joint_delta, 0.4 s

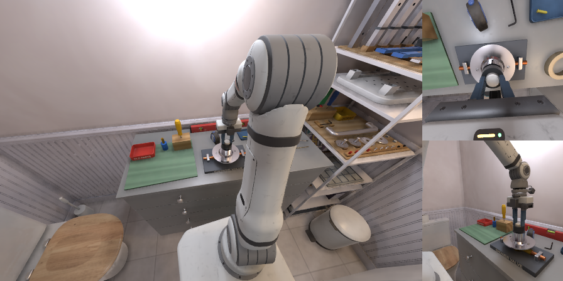R joints 13 11 119 0 50 -5, 473 -93 153, 0 0 -100, -12 -99 0, 31. Torso joints 510. Base. Camera 2 127 664, 68 -20 -70, -28 -96 0

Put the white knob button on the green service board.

R492482483500535508470 B500500500
